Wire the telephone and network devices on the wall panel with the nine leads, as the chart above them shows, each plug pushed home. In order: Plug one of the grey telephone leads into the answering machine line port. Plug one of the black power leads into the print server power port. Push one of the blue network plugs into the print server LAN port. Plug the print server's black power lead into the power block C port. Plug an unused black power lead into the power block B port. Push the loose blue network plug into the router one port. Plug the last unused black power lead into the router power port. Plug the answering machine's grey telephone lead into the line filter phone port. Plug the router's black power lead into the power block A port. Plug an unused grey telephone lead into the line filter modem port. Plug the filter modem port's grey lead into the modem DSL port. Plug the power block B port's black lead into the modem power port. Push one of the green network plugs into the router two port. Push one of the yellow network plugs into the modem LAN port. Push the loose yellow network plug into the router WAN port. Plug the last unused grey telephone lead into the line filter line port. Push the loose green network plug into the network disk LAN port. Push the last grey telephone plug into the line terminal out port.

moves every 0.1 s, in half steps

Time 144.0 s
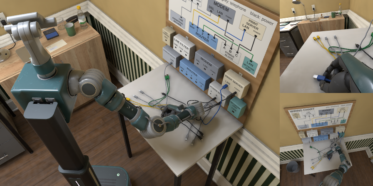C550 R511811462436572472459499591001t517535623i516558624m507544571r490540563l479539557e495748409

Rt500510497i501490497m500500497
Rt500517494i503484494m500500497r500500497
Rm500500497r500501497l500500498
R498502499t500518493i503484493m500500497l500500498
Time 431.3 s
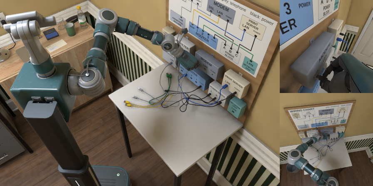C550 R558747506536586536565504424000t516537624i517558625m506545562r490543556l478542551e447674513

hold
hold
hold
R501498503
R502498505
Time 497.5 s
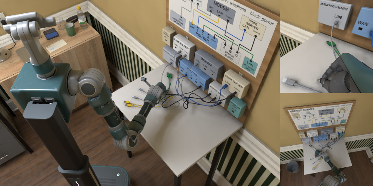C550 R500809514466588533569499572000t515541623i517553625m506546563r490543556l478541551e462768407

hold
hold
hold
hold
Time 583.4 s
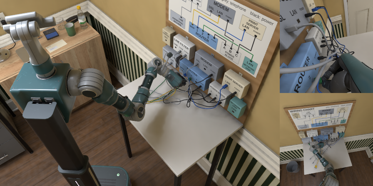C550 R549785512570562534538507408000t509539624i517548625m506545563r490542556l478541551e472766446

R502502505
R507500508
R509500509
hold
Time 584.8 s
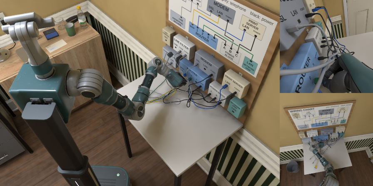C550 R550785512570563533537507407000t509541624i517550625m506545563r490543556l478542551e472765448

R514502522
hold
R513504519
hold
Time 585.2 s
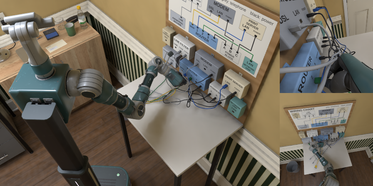C550 R550784513570563533537507407000t509541624i517551625m506545563r490543556l478542551e472765449

hold
hold
R500502504
R492498498
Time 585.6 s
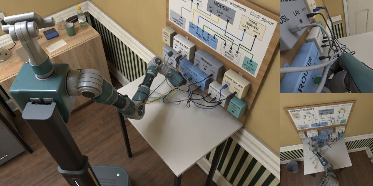C550 R550784513570563533538507408000t509541624i517550625m506545563r490543556l478542551e472765448

R491498496e502502486
hold
hold
hold
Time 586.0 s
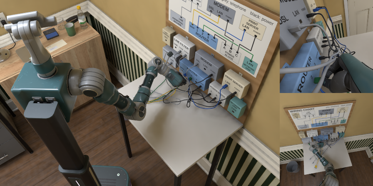C550 R550784513570562534538507408000t510541624i517550625m506545563r490543556l478542551e472765447

Rt507518493i503482492m500499502r500499502l500499501
R494500499t506500498i500501498m500500506r500498506l500499503
Rt505488500i498514500m500499510l501497506
Rt504486500i498517500m500499509l501498507
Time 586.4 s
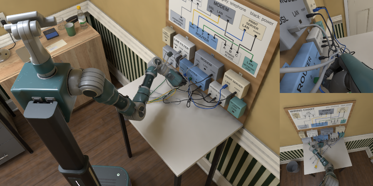C550 R549784513570562534538507408000t515540623i517552624m506544569r490541560l478540554e472765446

Rt501486501i498518500m500498504r500500502
Rt500494500i499508500m500500502r500500502
Rt500497500i500501500r500500502
R495498496t499498501r500500502l500500501
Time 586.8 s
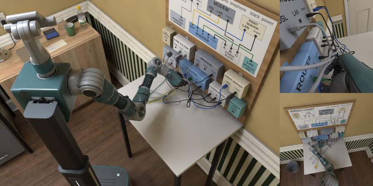C550 R549784513570563534539507408012t516528624i515568625m506543574r490541563l479539559e472765446

R482498487t499498501r500500502
R463498476i500498500r500500502
R442494464
R431486459498498499500t500501500e448528465
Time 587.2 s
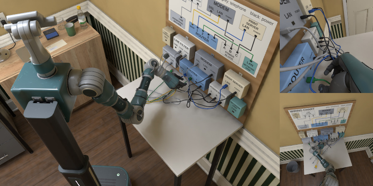C550 R543784509570563534539507408013t515526625i516566625m506543574r490541565l478539560e469768441

R432476461490492502500e434528476
R439470469480486504500t500504499i500499500e450518479
R452470480474480503500t500506499i500497500e482506476
R463474485471478504500t500506500e492504479
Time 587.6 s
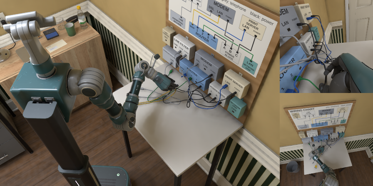C550 R530779503565568533547498412010t515530624i516565625m506544574r490541566l478539560e459772435

R468478487473476505500i500496500e485506484
R467478491473474505500t500503500i500496500e478506490
R468480492473472505500t500504500i500496500e479506488
R470482493475472506500t500505500i500496500e494502484
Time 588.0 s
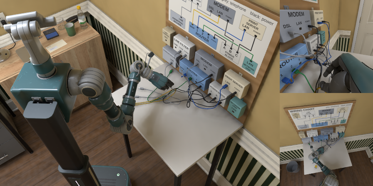C550 R523775501556577530563484424003t515534624i516560625m506544574r490541566l478539560e455773432

R473484492475472506500i500496500e505498480
R474484494474472508500t500505500i501496500e501498483
R474484494476470509500t500505500i501496500e491502487
R474486494479470508500t500505500i501496500e496502485
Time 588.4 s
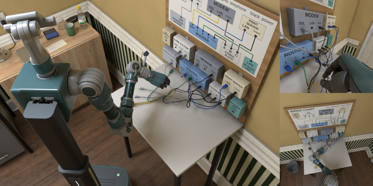C550 R518772499546585526578475443000t515540625i516556625m506544574r490541566l478539560e455773429

R474488494481470509500i500496500e508498477
R476490495481468509500t500501499e518494475
R476492495481468509500t500508497i501493497m500500499r500500499l501500499e519492474
R474494494482468509500t501510497i502491497m500500497r500500497l501500497e519492474
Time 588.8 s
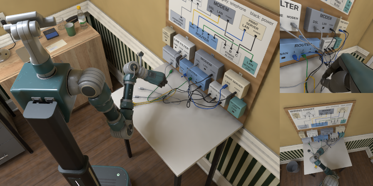C550 R513770498535591522590474466000t515541624i516553626m506544574r490541566l479539560e457773424

R473496496484466510500t500506498i500496498e519492474
R473498496484466510500t500505499i500496499m500500497r500500497e519492474
R476498495487466509500m500500497r500500497l500501498e519490474
R476500495486466511500m500500497r500501498e519490474
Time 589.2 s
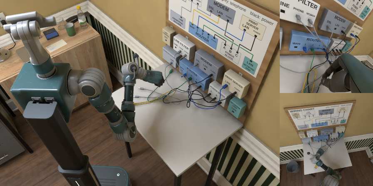C550 R508770498524595519597477489000t515543624i516554626m506544571r490540562l479539557e461771419

R476502495488466512500i501496498e520490476
R477502498489468510500t501504498l500501499
R486500498495480506500i501496499
hold
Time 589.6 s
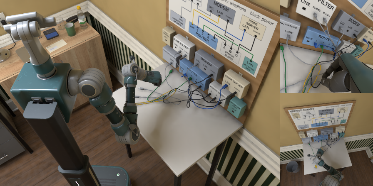C550 R503771497513598515598485514000t515543624i517554625m506544568r490541561l479540555e464769415

R496500500500498500500
hold
R498498499
R496498498499498502500
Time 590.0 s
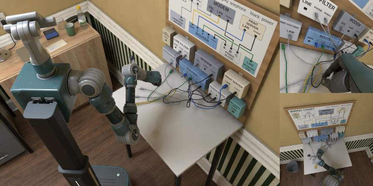C550 R503771497513598515598485515000t515542624i517554626m506544568r490541561l479541555e464769414

R490500498496486505500
R481504498493474510500
R478506496492466512500i500497499
R478506496494464513500
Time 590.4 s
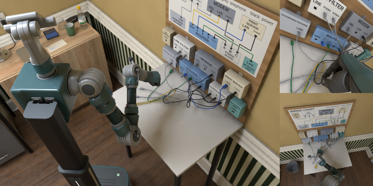C550 R499772497504599512595492531000t515542624i517554626m506544568r490541561l479541555e466768412

R478506496494464513500
R475508497495466515500
R477508498496464514500t500504499e518484475
R479508497498464514500i501497499e517482473
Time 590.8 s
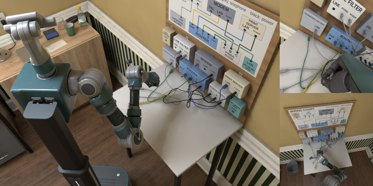C550 R495773496492599508584503554000t515542624i516554626m506544568r490541561l479541555e469765407

R479510497499464515500e514484476
R477512498499466515500e510486478
R477514498499466515500
R478514499501466516500
